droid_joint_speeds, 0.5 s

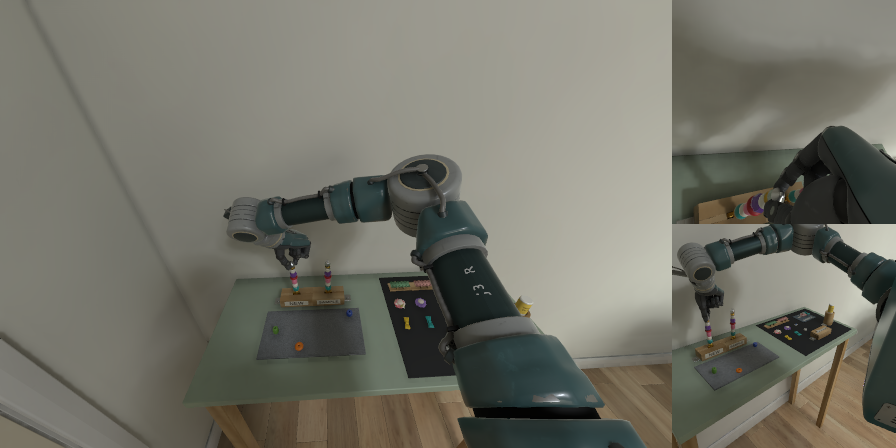R joints 110 21 -116 87 77 -93 121, 617 -102 153, 0 -1 -100, 52 -85 1, 2, tips 18 34 124, 16 56 125, 7 45 62, -10 43 56, -22 42 51. Torso joints 629. Base. Camera 138 -36 573, 79 -32 -53, -38 -93 0

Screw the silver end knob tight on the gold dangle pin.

[-0.02, -0.04, 0.01, -0.06, 0.04, -0.07, 0.09, 1.00, -0.002, -0.001, 0.001, 0.000, 0.000, 0.000, 0.000, 0.000, 0.000, 0.000, 0.000, 0.000, 0.000, 0.000, 0.000, 0.000, 0.000, 0.000, 0.000]
